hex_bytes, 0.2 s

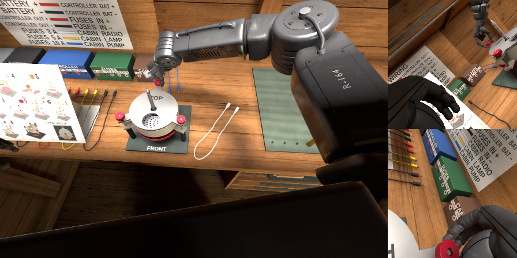R -130 457 466, 1 100 -1, -63 2 77, 21, tips 10 23 105, 21 57 105, 5 56 105, -8 34 51, -17 33 47. L -477 412 153, 16 91 39, -33 42 -84, 32, tips 13 -17 105, 20 -62 105, 5 -61 105, -8 -34 56, -18 -33 50. Base. Camera 1443, 0 87 50, 100 0 0

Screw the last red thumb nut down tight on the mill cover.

8008008007F380AC9BEBD8008008008008008008008008008017FF7F07F48007F28008008008008008009AC800800800800800800800800800800800800800800800800800800
